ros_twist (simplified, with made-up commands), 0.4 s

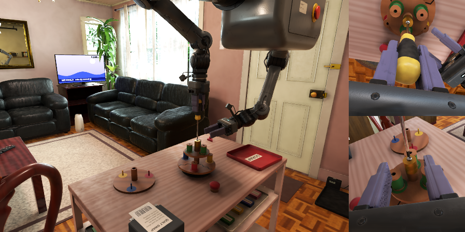R 285 -116 987, 40 88 -26, 91 -42 0, 47. L 315 -60 1108, -1 1 -100, -1 -100 -1, 28. Base. Camera -292 661 1330, 70 -66 -27, -69 -73 1

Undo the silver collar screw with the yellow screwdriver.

right_twist: {linear: {x: 0.000, y: 0.000, z: 0.000}, angular: {x: 0.00, y: 0.00, z: 0.00}}
right_gripper: {position: 0.047}
left_twist: {linear: {x: -0.002, y: -0.002, z: 0.000}, angular: {x: 0.00, y: 0.00, z: -2.16}}
left_gripper: {position: 0.018}
cmd_vel: {linear: {x: 0.000, y: 0.000}, angular: {z: 0.000}}
